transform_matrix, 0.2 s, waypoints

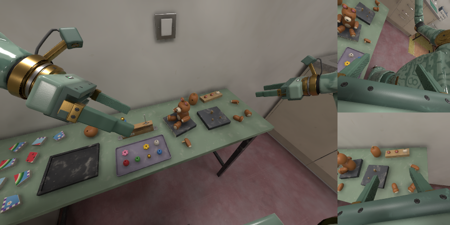R 507 -522 190, 73 35 -59, 42 -91 -3, 72. L 365 28 313, -18 -77 -61, -90 -13 42, 110. Base. Head -14 45. Camera 179 -20 495, 69 -17 -71, -24 -97 0
right matrix: 0.544 0.421 0.726 0.507 0.230 -0.906 0.354 -0.522 0.807 -0.026 -0.590 0.190; gripper: 0.072
left matrix: 0.404 -0.897 -0.179 0.365 -0.624 -0.128 -0.771 0.028 0.669 0.423 -0.612 0.313; gripper: 0.110
base: 0.000 0.000 0.000
head: -0.239 0.784

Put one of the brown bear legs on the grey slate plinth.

right matrix: 0.501 0.522 0.691 0.524 0.293 -0.853 0.432 -0.546 0.814 -0.015 -0.580 0.138
